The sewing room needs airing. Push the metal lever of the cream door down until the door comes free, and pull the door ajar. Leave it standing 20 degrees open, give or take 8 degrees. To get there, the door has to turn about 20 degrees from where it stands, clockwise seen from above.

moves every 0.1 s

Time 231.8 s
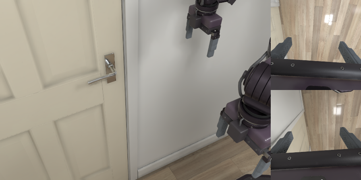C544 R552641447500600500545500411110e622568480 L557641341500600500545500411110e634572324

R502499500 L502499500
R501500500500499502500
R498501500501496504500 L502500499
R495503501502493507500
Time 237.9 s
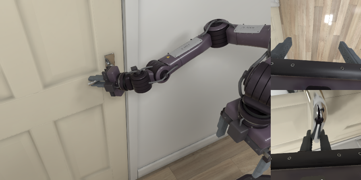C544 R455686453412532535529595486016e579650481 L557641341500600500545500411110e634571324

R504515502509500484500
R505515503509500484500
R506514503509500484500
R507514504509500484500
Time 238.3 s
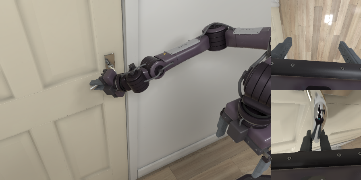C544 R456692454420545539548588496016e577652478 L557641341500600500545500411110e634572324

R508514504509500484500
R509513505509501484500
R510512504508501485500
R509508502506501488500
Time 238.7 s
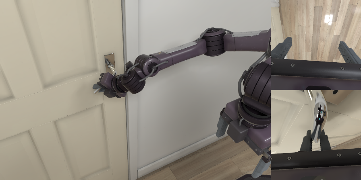C544 R459698455433559546568573507016e574654472 L556641341500600500545500411110e634571324

R508505497504502493500
R509501488502503498500
R510499480500505501500
R511497472499506504500
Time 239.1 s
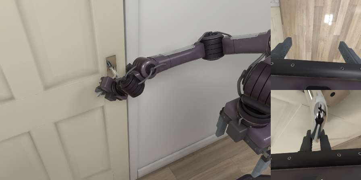C544 R462699451438561549572569506016e572656468 L556641341500600500545500411110e634571324

R510495467498506507500
R509492462496507510500
R508490458496507513500
R507488455496507514500
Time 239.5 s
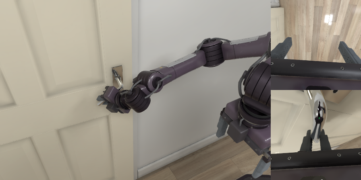C544 R465696436435554553562579495016e571659462 L557641341500600500545500411110e634571324

R506488455496507515500
R505487455496507515500
R505487456496506515500
R503487460497505515500
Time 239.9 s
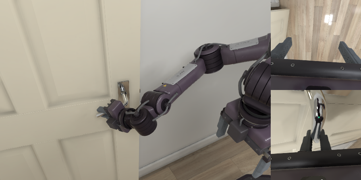C544 R467691416432543559541590483016e566656450 L557641341500600500545500411110e634571324

R502488465497504514500
R502488472497503513500
R501490478498502512500
R501492485499501509500
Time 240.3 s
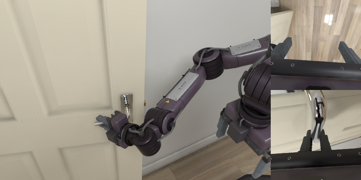C544 R467686403429531563521595478016e562652439 L557641341500600500545500411110e634571324

R501494491499500506500
R501497496
hold
hold
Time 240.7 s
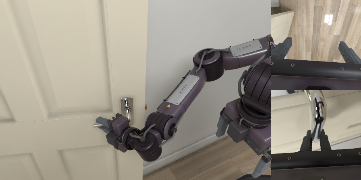C544 R467685401428527564516596477016e562651436 L557641341500600500545500411110e634571325

hold
R502499498500499500534
R503499497
R504498496
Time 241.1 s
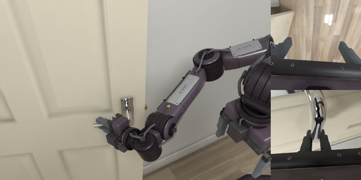C544 R467685401428527564516596477016e562651436 L556641341500600500545500411110e634571324

R505498496
R507497496
R507496497500500501524
R508496493
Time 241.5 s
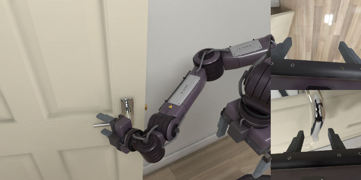C544 R470684399428527564515596477056e562651436 L557641341500600500545500411110e634571324

R512495486500499500514
R520492478500498500500
R502498500500500500511
hold
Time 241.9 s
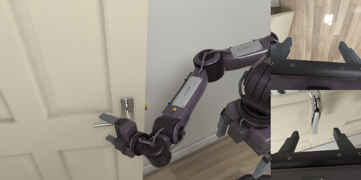C544 R472683396427527563516596477080e562652435 L557641341500600500545500411110e634571324

R496501507
hold
R502499500
hold
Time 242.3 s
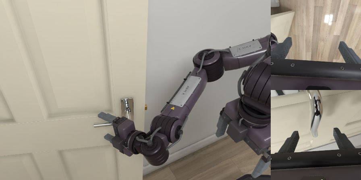C544 R472683396427527563516596477080e562652436 L556641341500600500545500411110e634571324

R502498493500495500500
R501498483500488500500
R502499474500484500500
R503499467500483500500
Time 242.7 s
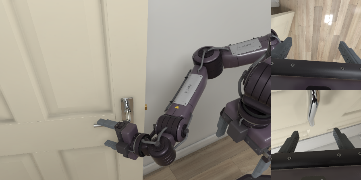C544 R472683387417528548520596480080e562651438 L557641341500600500545500411110e634571324

R503498464500483501500
R504499464500483501500
R504499470500486500500
R503499479500490500500
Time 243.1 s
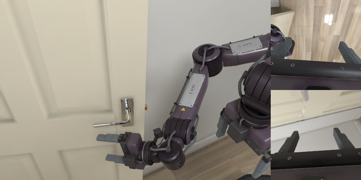C544 R473683373408527528524596485080e561648438 L557641341500600500545500411110e634571324

R502499487500494500500
R502498495
R502498499500499500500
hold
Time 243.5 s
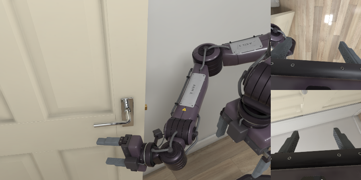C544 R473683371407527525524596486080e561648438 L557641341500600500545500411110e634571324

R501499500
hold
hold
hold
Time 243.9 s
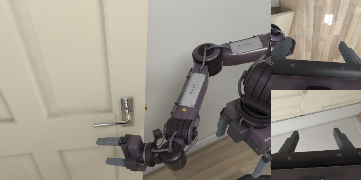C544 R473683371407527525524596486080e561648438 L557641341500600500545500411110e634571324

hold
hold
hold
hold
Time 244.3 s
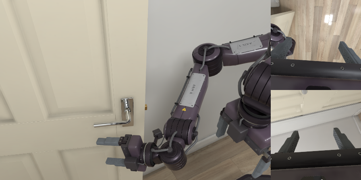C544 R473683371407527525524596486080e561648438 L557641341500600500545500411110e634571324

done
